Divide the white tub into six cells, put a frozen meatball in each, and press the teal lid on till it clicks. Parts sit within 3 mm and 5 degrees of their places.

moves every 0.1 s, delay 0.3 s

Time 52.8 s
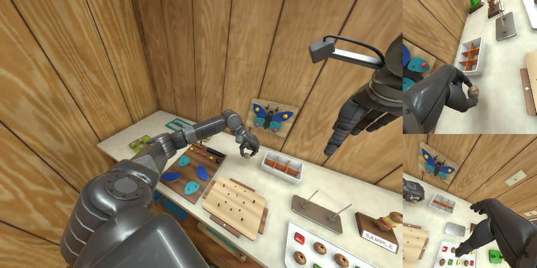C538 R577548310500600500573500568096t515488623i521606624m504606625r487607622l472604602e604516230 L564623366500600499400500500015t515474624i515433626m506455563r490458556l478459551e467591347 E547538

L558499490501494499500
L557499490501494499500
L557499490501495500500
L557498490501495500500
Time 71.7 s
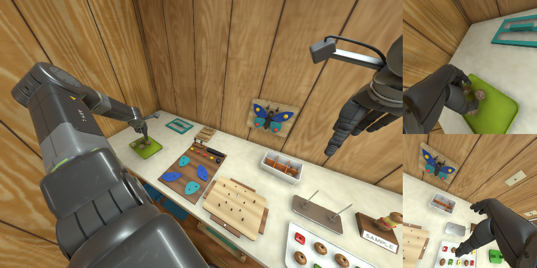C538 R577548310500600500573500568096t515488623i521606624m504606625r487607622l472604602e605516229 L416627411501600500539499408024t515481624i515426625m506457574r490459566l478461560e415527329 E547538

hold
hold
hold
hold
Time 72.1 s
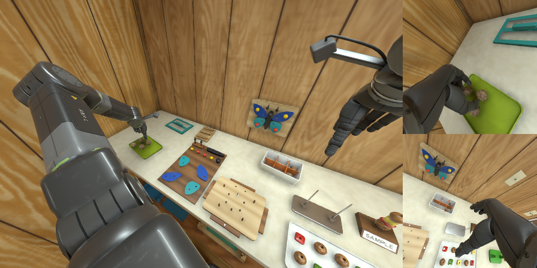C538 R577548310500600500573500568096t515488623i521606624m504606625r487607622l472604602e605516230 L416627411500600499539499408024t515481624i515426625m506457574r490459566l478461560e415527330 E547538

L502498499
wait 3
L501511498500503500500
L502523498501505500500t500498500i500502500
L502530498t500496500i500505500
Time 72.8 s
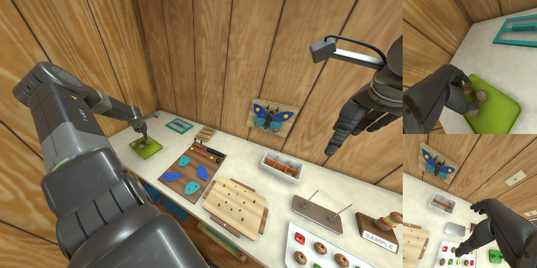C538 R577548310500600500573500568096t515488623i521606624m504606625r487607622l472604602e605516230 L416627411500600499539499408024t515481624i515426625m506457574r490459566l478461560e415527330 E547538

L501526499501502500500t500496500
L501516498500501500500t500496500i500505500
Lt500496500i500505500
hold
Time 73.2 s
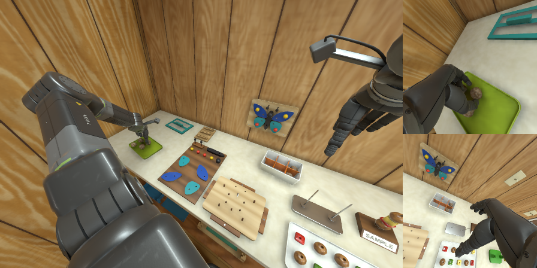C538 R577548310500600500573500568096t515488623i521606624m504606625r487607622l472604602e605516230 L416637411500600500535500406020t515478624i515429625m506457574r490459566l478461560e414535331 E547538

L501498499t500499500i500502500
Lt501495499i501506498m500500498r500500498l501500499
L500492500t501490498i501510497m501500497r500500497l501500497
L500479499t501489497i501510497
